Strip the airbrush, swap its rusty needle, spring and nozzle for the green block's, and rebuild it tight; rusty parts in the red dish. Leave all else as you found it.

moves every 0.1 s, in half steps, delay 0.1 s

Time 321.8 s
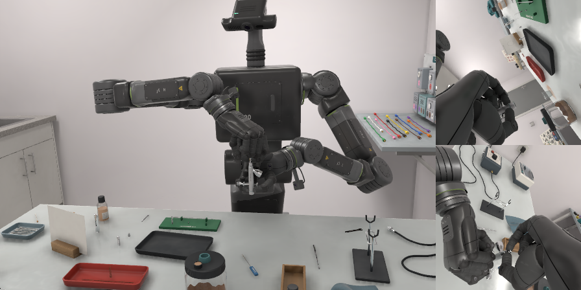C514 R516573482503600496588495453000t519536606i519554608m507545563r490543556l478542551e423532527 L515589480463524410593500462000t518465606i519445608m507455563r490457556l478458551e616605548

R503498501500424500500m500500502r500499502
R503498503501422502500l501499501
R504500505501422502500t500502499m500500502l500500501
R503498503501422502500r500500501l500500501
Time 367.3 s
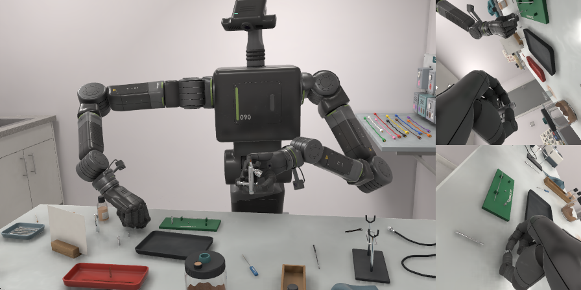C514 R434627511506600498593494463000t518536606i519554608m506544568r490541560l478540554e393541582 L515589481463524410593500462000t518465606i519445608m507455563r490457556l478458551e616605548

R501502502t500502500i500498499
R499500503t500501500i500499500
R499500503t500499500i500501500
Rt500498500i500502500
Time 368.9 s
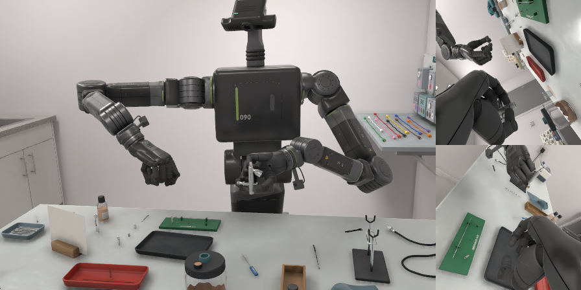C514 R459591502505600498593494463008t518531607i518563608m506544574r490541565l479540558e393537577 L515589481463524410593500462000t518465606i519445608m507455563r490457556l478458551e616605548

R584430472
R584436472l501500501
R584442472497500499500
R585448471e536456434
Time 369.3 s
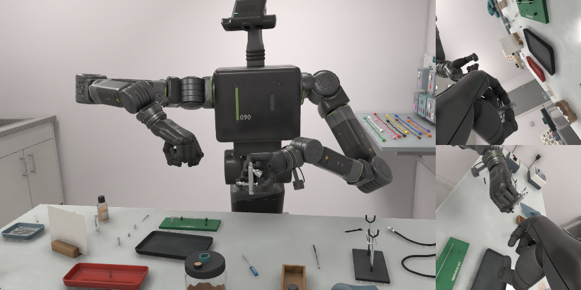C514 R476577496505600498593494463008t518531607i518563608m506544574r490540566l479539559e398530563 L515589481463524410593500462000t518465606i519445608m507455563r490457556l478458551e616605548

R584456472
R582464472
R584470473
R583476474e554468439
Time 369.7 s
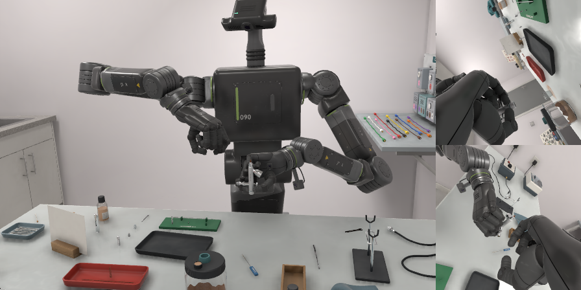C514 R493568490506600497593494463008t518531607i518563608m506544574r490540566l479539560e406521548 L515589480463524410593500462000t518465606i519445608m507455563r490457556l478458551e616605548

R583480474e557468442
R580486473e557474446
R571494477e554480454
R554506483
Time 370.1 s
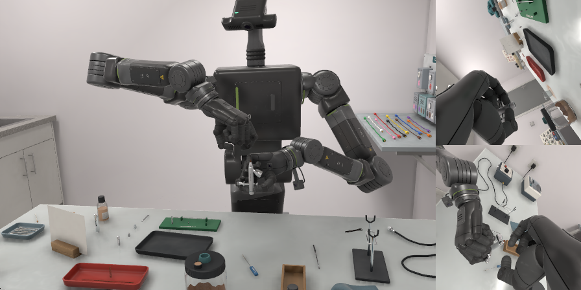C514 R510565484505600497593494463008t518531607i518563608m506544574r490540566l479539560e418515536 L515589480463524410593500462000t518465606i519445608m507455563r490457556l478458551e616605548

R535512491
R516512497
R503508501
R499504503
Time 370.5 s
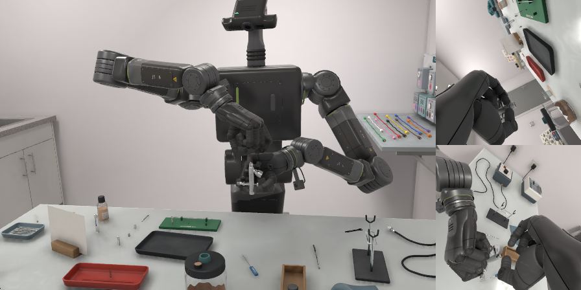C514 R516568482506600497593494463008t518531607i518563608m506544574r490540566l479539560e424514531 L515589480463524410593500462000t518465606i519445608m507455563r490457556l478458551e616605548

hold
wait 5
R502496504
hold
hold
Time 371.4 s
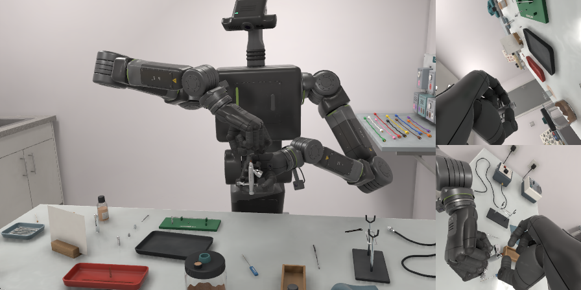C514 R516568482506600497593494463008t518531607i518563608m506544574r490540566l479539560e424514531 L515589480463524410593500462000t518465606i519445608m507455563r490457556l478458551e616605548

hold
R501498502500514500500
R501498502500530500500
R501498502500546500500e515436519
